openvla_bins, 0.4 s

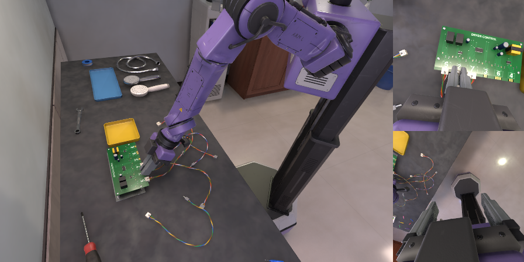R 83 -441 745, -8 73 68, 36 -61 70, 94. L -165 126 700, -57 73 38, -41 -65 65, 7. Camera 1421, 8 -73 -68

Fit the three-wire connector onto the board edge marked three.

128 128 128 128 128 128 255 129 127 127 128 128 128 59
